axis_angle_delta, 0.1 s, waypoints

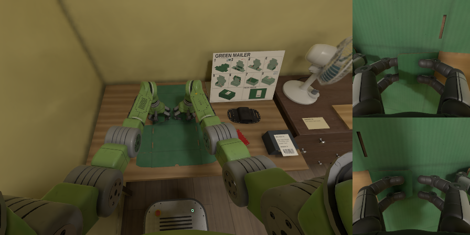R 614 -76 11, 1 18 -98, 0 98 18, 24, tips 18 -20 129, 18 20 130, -18 21 130, -18 -20 129. L 614 55 13, 1 -16 -99, 0 99 -16, 29, tips 18 20 127, 18 -25 133, -18 -25 134, -18 20 127. Base. Camera 99 -4 800, 55 -3 -84, -6 -100 0

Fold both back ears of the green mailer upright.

right position: -0.2 -5.2 6.2; rotation: 0.94 0.33 -0.05 0.8; gripper: 2.4; thumb: 0.0 0.0 0.2; index: 0.0 0.0 0.1; middle: 0.0 -0.1 0.1; ring: 0.0 0.0 0.2
left position: -0.3 4.8 6.1; rotation: -0.99 0.09 0.10 2.0; gripper: 2.2; thumb: 0.0 0.1 0.6; index: 0.0 0.8 -0.6; middle: 0.0 0.8 -0.6; ring: 0.0 0.2 0.6
base: 0.0 0.0 0.0
